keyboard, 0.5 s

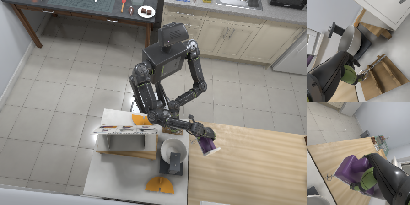R 439 1244 389, 7 97 -21, 94 1 34, 69, tips 15 4 124, 21 88 126, 5 88 126, -12 89 122, -27 85 109. L 273 1429 509, 29 96 -6, 15 1 99, 15, tips 15 -26 125, 15 -68 125, 7 -44 74, -10 -40 66, -21 -39 59. Base. Camera 2295, 7 89 46, 100 -8 0

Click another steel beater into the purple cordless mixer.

R> x15 L> d1 f8 w1 x1
